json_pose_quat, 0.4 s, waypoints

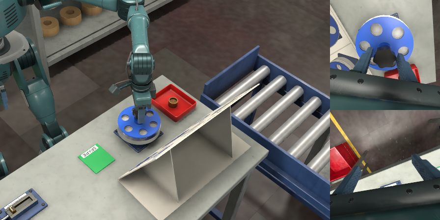R 394 -134 171, 0 0 -100, 0 100 0, 110. L 571 285 102, -1 0 -100, -92 38 1, 52. Base. Camera 1363 -247 1151, -53 43 -73, 56 83 7
{"right": {"position": [0.394, -0.134, 0.171], "rotation": [0.000, 0.000, 1.000, 0.000], "gripper": 0.110}, "left": {"position": [0.571, 0.285, 0.102], "rotation": [0.001, 0.555, -0.832, -0.002], "gripper": 0.052}, "base": [0.000, 0.000, 0.000]}

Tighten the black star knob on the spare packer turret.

{"left": {"rotation": [-0.001, 0.853, -0.522, -0.001]}}
